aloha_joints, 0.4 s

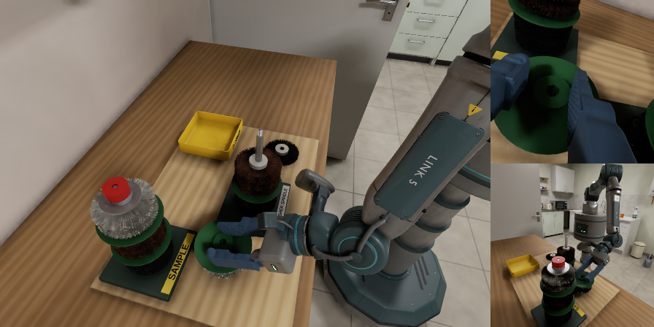R joints -44 72 84 -108 52 -27, 667 360 953, 86 -21 -47, -22 -97 2, 43. Torso joints 387. Camera 604 626 1443, 7 -67 -74, -99 -11 1
[-0.770, 1.261, 1.461, -1.885, 0.901, -0.472, 0.48, 0.387]

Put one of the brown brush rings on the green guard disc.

[-0.782, 1.187, 1.558, -1.890, 0.912, -0.447, 0.48, 0.387]
